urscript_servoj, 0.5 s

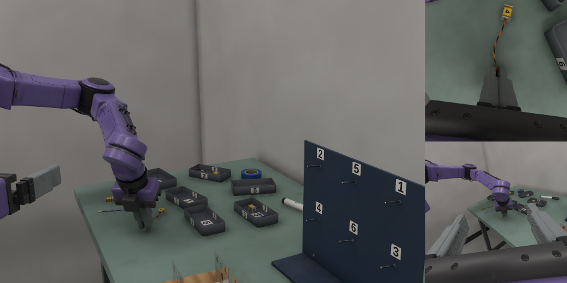R joints 122 44 37 93 55 -79 82, 507 -89 281, -15 99 -7, 99 15 3, 94. L joints 70 56 93 106 21 123 106, 465 312 24, -5 37 -93, 99 13 0, 5. Torso joints 779. Camera 1020 -601 510, -37 89 -27, 93 37 -3
servoj([2.1352, 0.7631, 0.6506, 1.6290, 0.9527, -1.3811, 1.4333]) # right
rq_move(0) # right
servoj([1.2162, 0.9844, 1.6307, 1.8512, 0.3743, 2.1393, 1.8479]) # left
rq_move(242) # left
set_torso([0.779])

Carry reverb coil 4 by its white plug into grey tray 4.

servoj([2.1395, 0.7641, 0.6506, 1.6305, 0.9524, -1.3807, 1.4366]) # right
servoj([1.4463, 1.2312, 1.6165, 2.0036, 0.3824, 2.2675, 1.4864]) # left
rq_move(255) # left
set_torso([0.777])
